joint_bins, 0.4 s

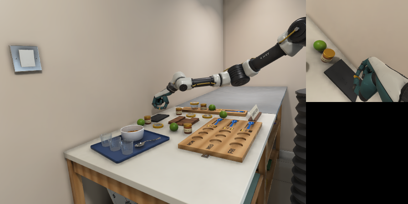R joints 14 58 66 31 -49 35, 445 -727 52, 9 -11 -99, 70 -70 14, 0, tips 18 35 106, 19 55 108, 7 44 66, -10 40 59, -21 40 54. Torso joints 334. Base. Camera 904 312 316, -37 -91 -18, -92 39 -7

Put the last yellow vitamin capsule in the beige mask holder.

84 156 172 178 151 104 0 128 128 128 128 128 128 128 128 128 128 128 128 128 128 128 128 128 128 128
